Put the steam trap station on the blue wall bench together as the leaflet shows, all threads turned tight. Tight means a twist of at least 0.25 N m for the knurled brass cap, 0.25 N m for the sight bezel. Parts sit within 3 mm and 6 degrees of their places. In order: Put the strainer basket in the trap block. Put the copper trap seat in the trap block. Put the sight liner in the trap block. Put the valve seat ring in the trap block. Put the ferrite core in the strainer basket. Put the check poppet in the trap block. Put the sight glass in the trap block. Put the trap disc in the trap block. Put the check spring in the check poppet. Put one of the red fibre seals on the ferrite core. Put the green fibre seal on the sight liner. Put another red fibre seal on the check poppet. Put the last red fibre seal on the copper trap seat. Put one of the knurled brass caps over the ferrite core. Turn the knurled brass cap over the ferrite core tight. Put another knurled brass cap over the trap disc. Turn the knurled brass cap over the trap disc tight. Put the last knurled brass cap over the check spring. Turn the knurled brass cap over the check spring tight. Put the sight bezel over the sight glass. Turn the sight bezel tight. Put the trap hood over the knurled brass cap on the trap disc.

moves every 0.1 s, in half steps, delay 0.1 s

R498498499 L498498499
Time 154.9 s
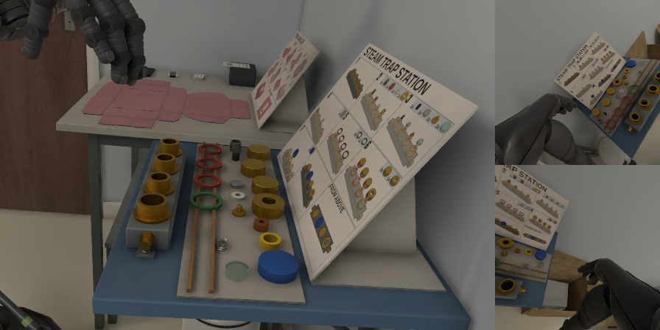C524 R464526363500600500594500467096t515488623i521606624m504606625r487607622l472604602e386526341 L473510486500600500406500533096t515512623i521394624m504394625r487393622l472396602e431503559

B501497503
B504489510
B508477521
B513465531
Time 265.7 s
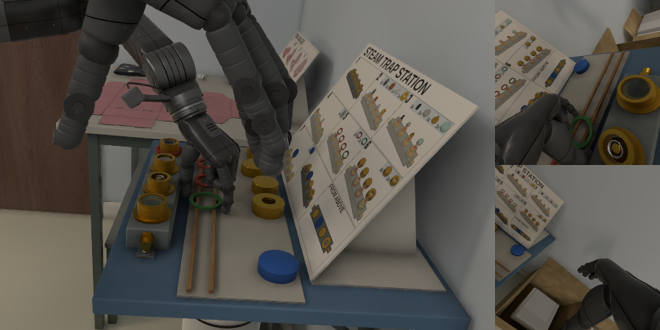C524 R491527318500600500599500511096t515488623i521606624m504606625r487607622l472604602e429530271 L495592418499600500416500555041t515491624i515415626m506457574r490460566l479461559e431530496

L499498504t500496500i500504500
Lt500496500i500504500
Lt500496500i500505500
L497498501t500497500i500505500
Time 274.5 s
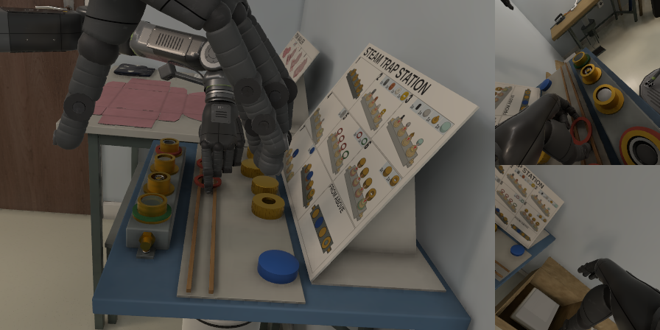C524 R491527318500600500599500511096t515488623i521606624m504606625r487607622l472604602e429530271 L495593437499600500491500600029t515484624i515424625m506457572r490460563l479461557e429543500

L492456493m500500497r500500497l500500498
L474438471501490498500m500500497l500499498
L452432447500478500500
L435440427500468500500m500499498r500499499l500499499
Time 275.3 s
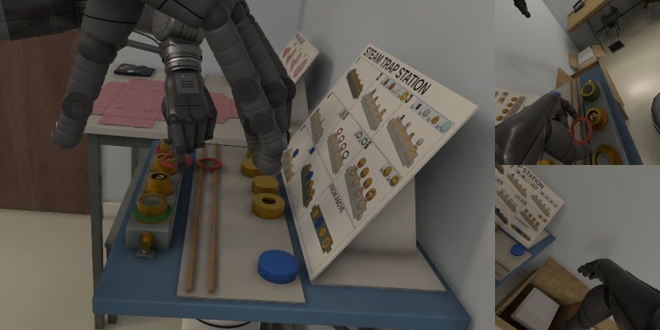C524 R491527318500600500599500511096t515488623i521606624m504606625r487607622l472604602e429530271 L479577418500600500464500593029t515484624i515424625m506455566r490459560l478459554e425529503

L481516481498482499500
hold
L497504501500496500500
hold
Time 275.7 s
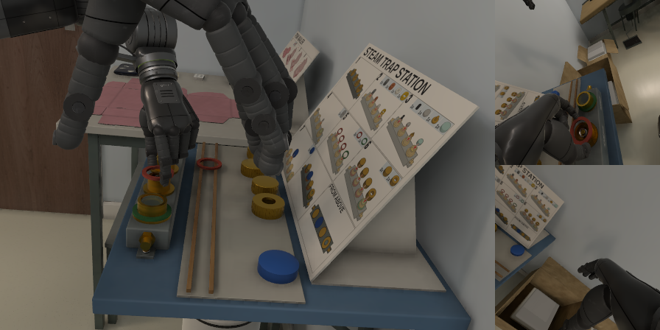C524 R491527318500600500599500511096t515488623i521606624m504606625r487607622l472604602e429530271 L475580414500600499454501589029t515484624i515424625m506455566r490459560l478459554e425528503

hold
hold
L499498502
L501500504
L503504505
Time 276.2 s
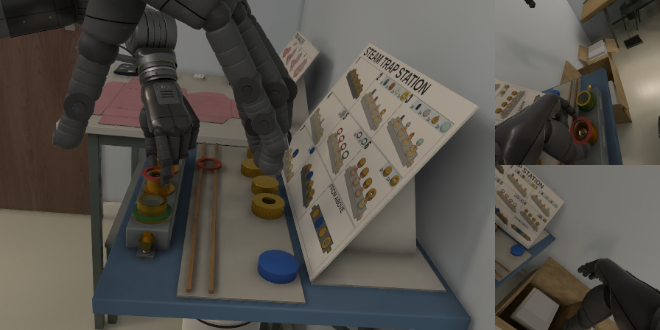C524 R491527318500600500599500511096t515488623i521606624m504606625r487607622l472604602e429530271 L476580414500600500453500588029t515484624i515424625m506455566r490459560l478459554e425528503

L501508504
L499508502
L497508501
L497508501
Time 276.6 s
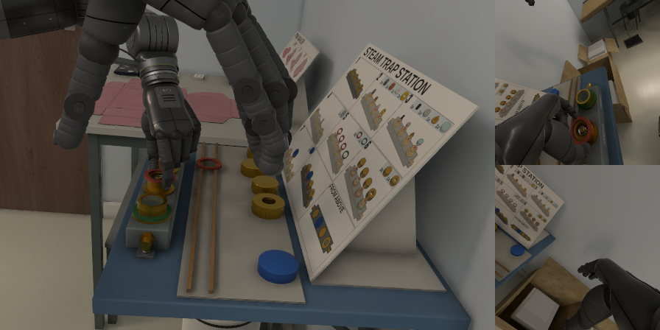C524 R491527318500600500599500511096t515488623i521606624m504606625r487607622l472604602e429530271 L476582414500600500453500588029t515484624i515424625m506455566r490459560l478459554e425529503

L497510501
L497510501
L497508501
L497508501
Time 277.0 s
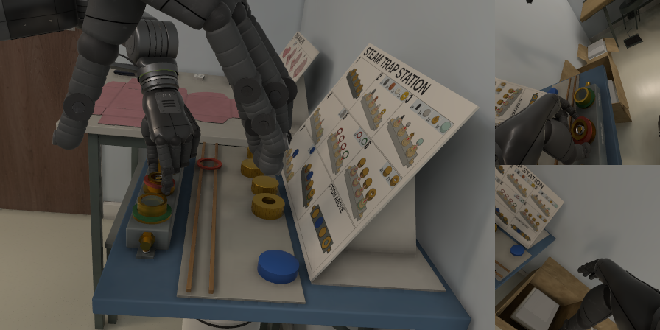C524 R491527318500600500599500511096t515488623i521606624m504606625r487607622l472604602e429530271 L476584414500600500453500588029t515484625i515424625m506455566r490459560l478459554e425530503

L497508501
L497506501
hold
L497498501
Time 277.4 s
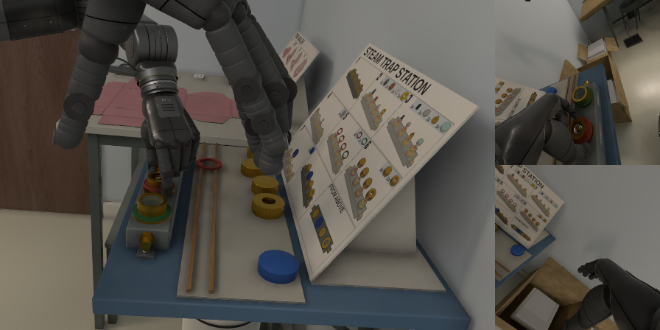C524 R491527318500600500599500511096t515488623i521606624m504606625r487607622l472604602e429530271 L476585414500600500453500588029t515484624i515424625m506455566r490459560l478459554e425531503

hold
Lt502495499i500505500r500499499
hold
hold
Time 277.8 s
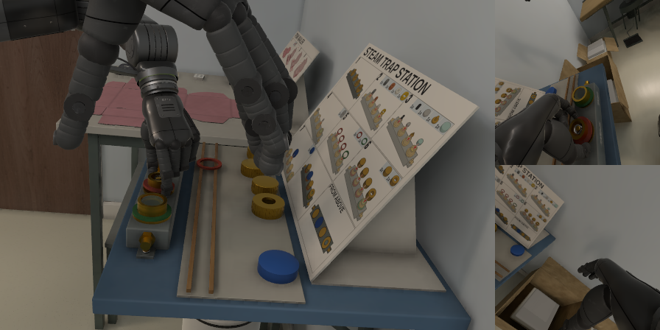C524 R491527318500600500599500511096t515488623i521606624m504606625r487607622l472604602e429530271 L476585414500600500453500588029t516484624i515424625m506455566r490458559l478459554e425531503

hold
L497498501500496500500t500496500i500504500
L497498501500492500500t500499500i500501500
Lt500501500i500499500
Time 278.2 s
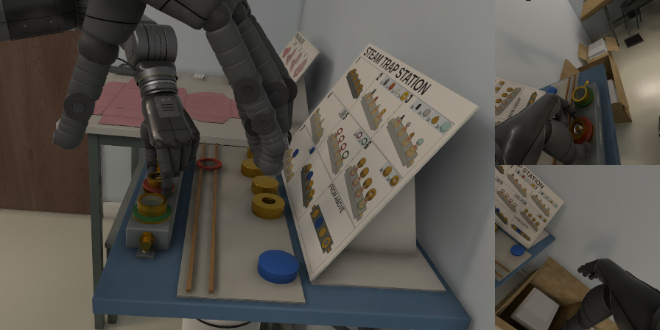C524 R491527318500600500599500511096t515488623i521606624m504606625r487607622l472604602e429530271 L476585414500600500451500587030t516484624i515424626m506455566r490458559l478459554e425531503

L499494502t500501500i500498500
L499478502500504500500t500502500i500498500
L501458504t500503500i500497500
L509446524500492500500t500505500i500494500m500500502r500500502l500500501
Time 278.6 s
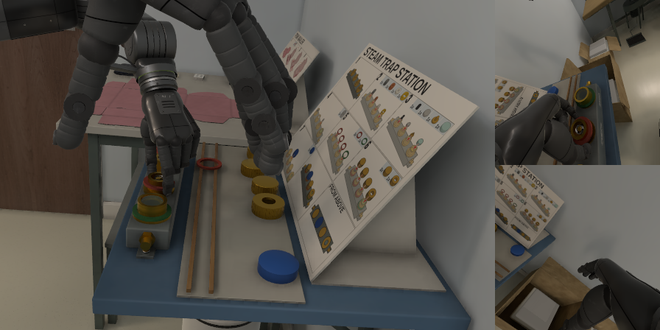C524 R491527318500600500599500511096t515488623i521606624m504606625r487607622l472604602e429530271 L476581415500600500451500587033t516486624i515421625m506455566r490458559l478459554e425529503

L518450550500474500500m500501505r500500503l500501503
L527468572500462500500t499503500m500501505r500500503l500501504
L532484584500460500500m500500505l501501503e463490530
L536496589500460500500m500500503r500500502l501501502e464494528
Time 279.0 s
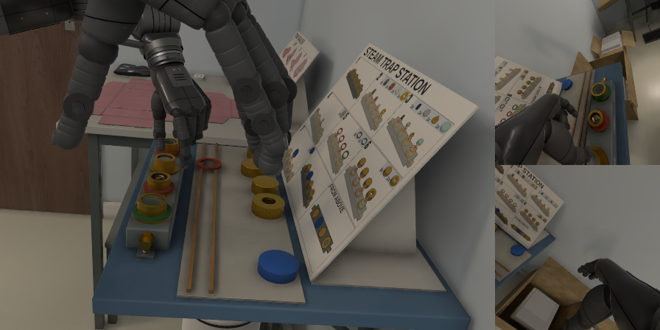C524 R491527318500600500599500511096t515488623i521606624m504606625r487607622l472604602e429530271 L481574427500600500434500575039t515491624i515416626m506456572r490458562l478461558e419527508

L536502589500462500500l500500502e467500525
L535510587500462500500m500500501r500500502e472504522
L535516587500462500500l500500501
L532526582502464501500r500501501
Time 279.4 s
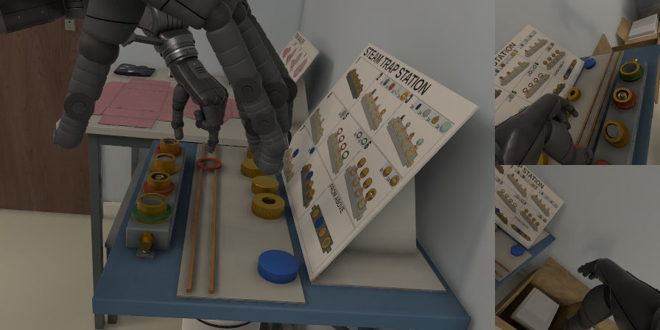C524 R491526318500600500599500511096t515488623i521606624m504606625r487607622l472604602e429530271 L489576444500600499416500555040t515491624i515416625m506456574r490458565l478461560e413527513

L530536575503470499500
L521540553501480498500r500501501
L510534528500490500500
L501520509500496500500
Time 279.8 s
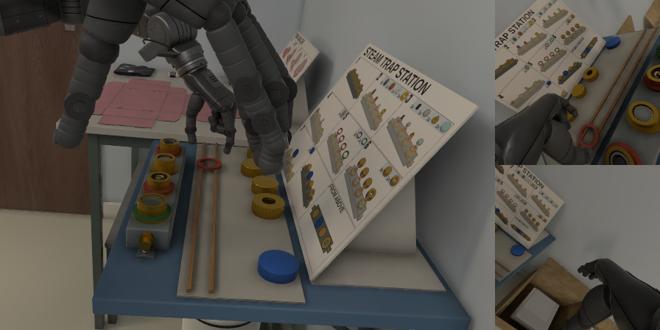C524 R491527318500600500599500511096t515488623i521606624m504606625r487607622l472604602e429530271 L494584455499600499409500541040t515491624i515416626m506456574r490460566l478461560e410531515

hold
hold
hold
L497498501
L497508501
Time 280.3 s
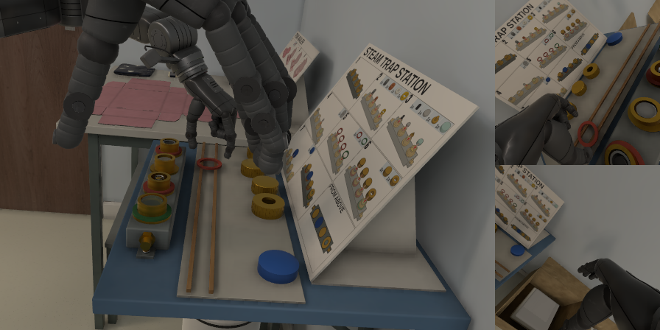C524 R491527318500600500599500511096t515488623i521606624m504606625r487607622l472604602e429530271 L494585456500600500409500541040t515491624i515416626m506456574r490460566l478461560e410531515

L497526501
L497536501
L499534502
L500522500
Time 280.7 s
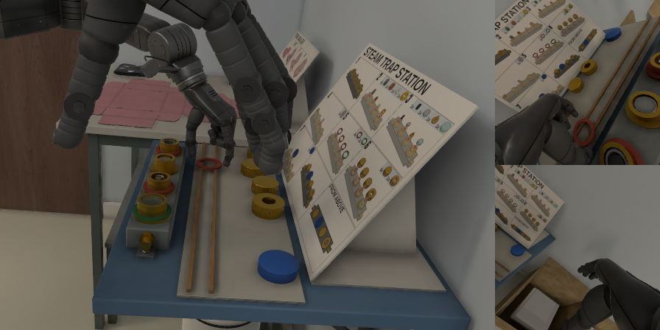C524 R491527318500600500599500511096t515488623i521606624m504606625r487607622l472604602e429530271 L494591456500600499409500541040t515491624i515416625m506456574r490460566l479461560e411534515

hold
hold
hold
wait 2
L497498501500504500500t500495500i500504500
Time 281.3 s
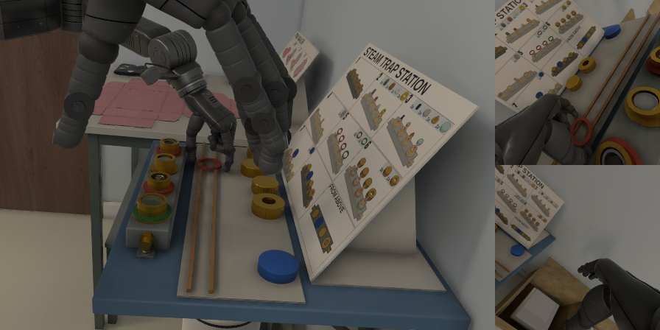C524 R491527318500600500599500511096t515488623i521606624m504606625r487607622l472604602e429530271 L494592456500600500409500541040t515491624i515416625m506456574r490460566l479461560e411534515

L497498501500508500500e497494501
Li500505500
Lt500496500i500505500
Li500505500
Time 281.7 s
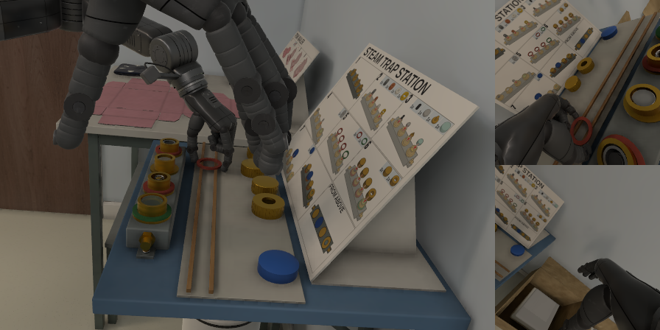C524 R491527318500600500599500511096t515488623i521606624m504606625r487607622l472604602e429530271 L494592456500600499410500544032t515486624i515422626m506456574r490460566l479461560e411533515

L498498499t500496500i500506500
Lt500498500i500503500
Lt501495499i501505499m500500497r500500498l501500498
Lr500500497l501500497
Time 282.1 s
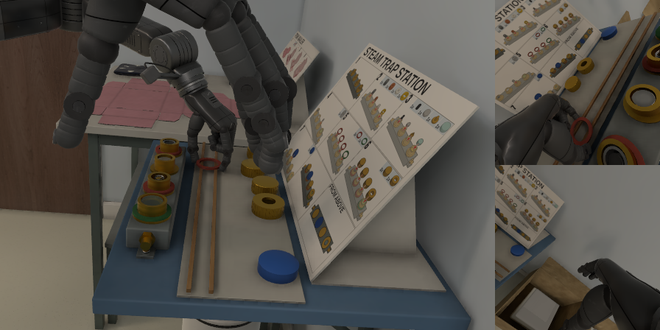C524 R491526318500600500599500511096t515488623i521606624m504606625r487607622l472604602e429530271 L494592456500600500410500544030t515485624i515424626m506456573r490460565l479461559e411533515

L498494499t501493499i501507499m500500497
L496476499500496500500t500493500m500500497r500500497l500500497
L495456496500494500500m500500497r500500497
L487438487501494498500m500500497l500499498
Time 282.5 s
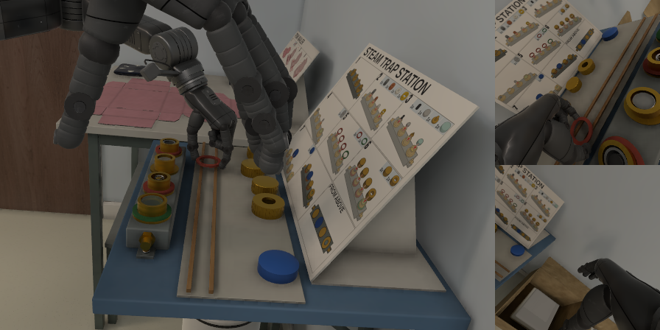C524 R491527318500600500599500511096t515488623i521606624m504606625r487607622l472604602e429530271 L494589455499600500409500542029t515485624i515424625m506456569r491460561l479461555e411532515

L478430476
L464438461m500500498r499499499l500499499
L455454450
L448474441e502474492
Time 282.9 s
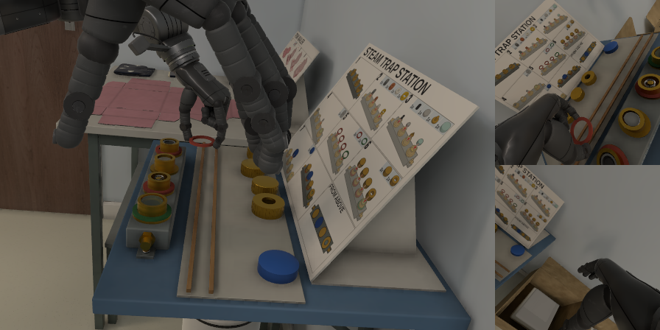C524 R491526318500600500599500511096t515488623i521606624m504606625r487607622l472604602e429530271 L488577449501600500409501541029t515485624i515424625m506456566r490459560l478460554e410528515

L447488437499500502500
L445502436
L448514439
L465518459
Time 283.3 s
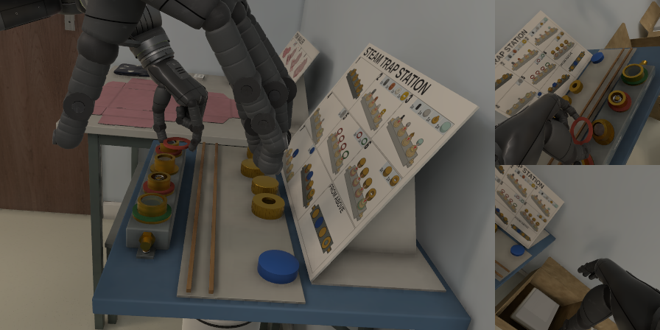C524 R491527318500600500599500511096t515488623i521606624m504606625r487607622l472604602e429530271 L477577436500600500409500541029t515485624i515424625m506456566r490459560l478460554e412525513

L481516479
L493510496
hold
hold
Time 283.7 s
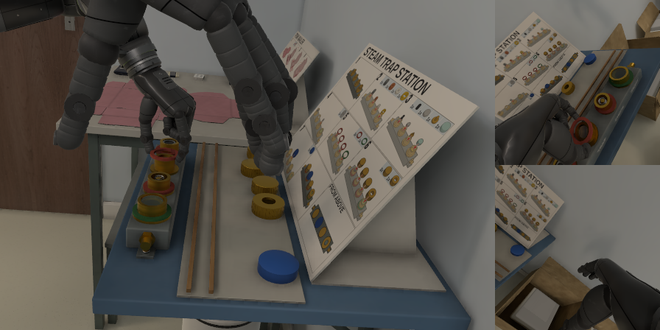C524 R491527318500600500599500511096t515488623i521606624m504606625r487607622l472604602e429530271 L475580433500600500409500541029t515485624i515424625m506456566r490459560l478460554e413525512

L497498501
hold
L497500501
hold
L499504504
L499506504
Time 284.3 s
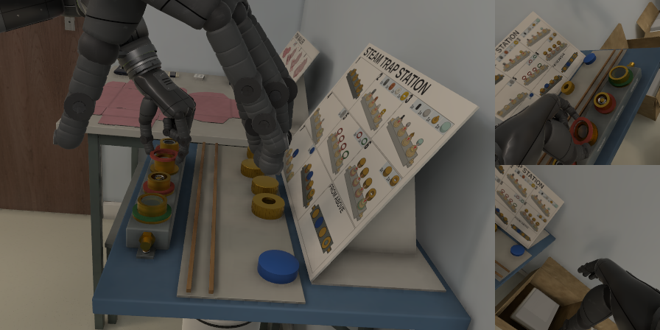C524 R491527318500600500599500511096t515488623i521606624m504606625r487607622l472604602e429530271 L475580433500600500409500541029t515485624i515424625m506456566r490459560l478460554e413526512

L497508501
L498508499
L498508499t502494499i500506499r500499499
L497508501
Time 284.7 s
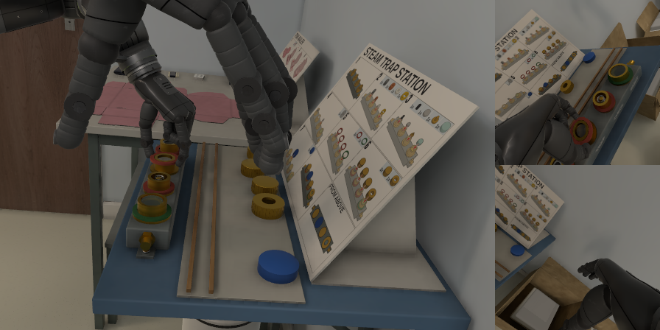C524 R491527318500600500599500511096t515488623i521606624m504606625r487607622l472604602e429530271 L475582433500600500409500541029t515485624i515424625m506456566r490459559l478460554e413527512

L497508501
L497510501
L497510501
L497508501
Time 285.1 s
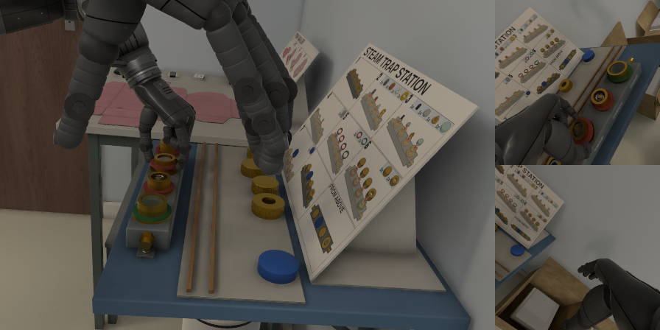C524 R491527318500600500599500511096t515488623i521606624m504606625r487607622l472604602e429530271 L475584433500600500409500541029t516485624i515424625m506456566r490458559l478460554e414528512

L497506501t499493500
hold
L497498501
hold
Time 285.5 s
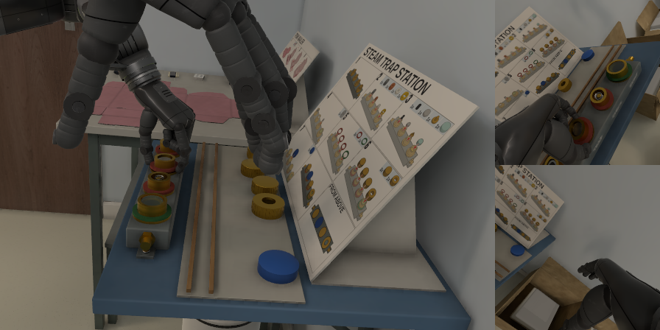C524 R491527318500600500599500511096t515488623i521606624m504606625r487607622l472604602e429530271 L475585434500600500409500541029t515485625i514424625m506456566r490458559l478460554e414528512

hold
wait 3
L497498501500496500500t500495499i501504500
L497498501500492500500t500498500i500501500
Lt500501500i500499500
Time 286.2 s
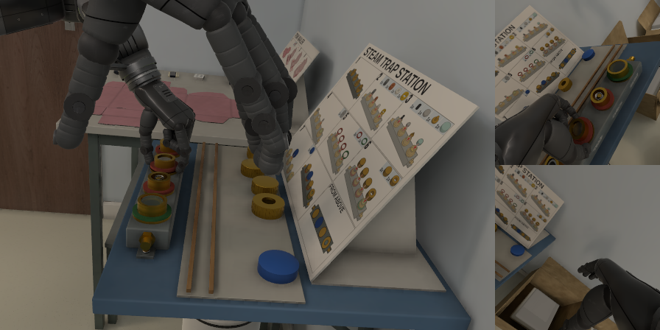C524 R491527318500600500599500511096t515488623i521606624m504606625r487607622l472604602e429530271 L475585434500600500408500538030t515485625i515424625m506456566r490458559l478460554e414528512

L498494499t500502500i500499500
L498476499500504500500t500502500i500498500
L501458504t500502500i500498500
L518452523501494498500t500505500i500494500m500500501r500500501l500500501
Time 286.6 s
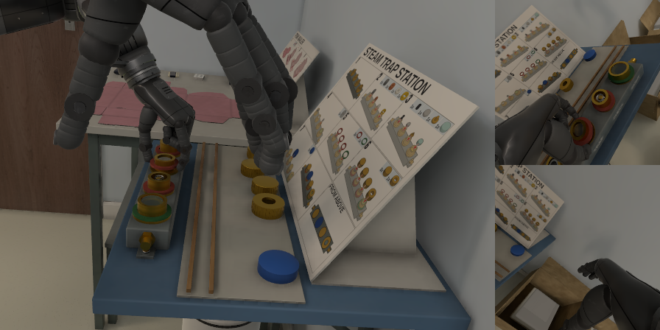C524 R491527318500600500599500511096t515488623i521606624m504606625r487607622l472604602e429530271 L476581434500600500408500539033t515487625i515421625m506456566r490458559l478460554e413526512

L539460542500478500500t500504500m500500504r500500502l500501502
L559478559500470500500t500502500m500500506r500499503l501502503
L569494566500468500500m500500505r500499503l501501503e506498496
L572506571500466500500m500500504r500500502e508500494
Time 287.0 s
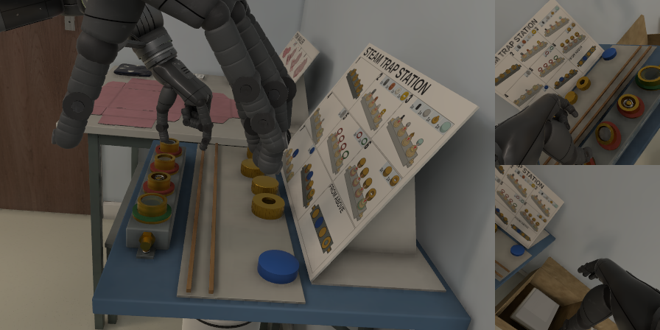C524 R491527318500600500599500511096t515488623i521606624m504606625r487607622l472604602e429530271 L486576444499600500403500522039t515491625i515417625m506456572r490458562l479461557e413525512

L572508571500466500500r500500502l500500502e514498490
L570510571501468498500
L568510568501468498500r500501501
L568514570501466498500r500501501l500500501
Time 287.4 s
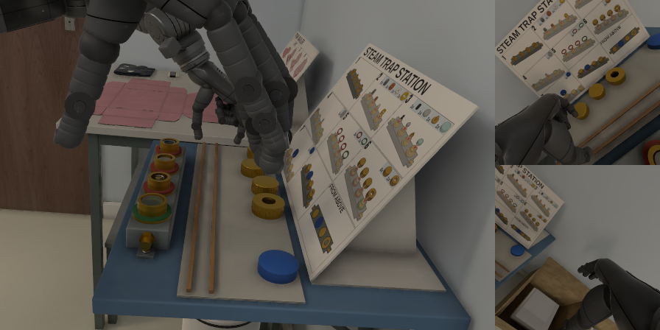C524 R491526318500600500599500511096t515488623i521606624m504606625r487607622l472604602e429530271 L501579458500600499400500500039t515491625i515416625m506456574r490458564l478461559e416526510

L568516568503468499500
L568518568503470499500r500501501
L564518563500476500500
L547518549501484498500r500501501
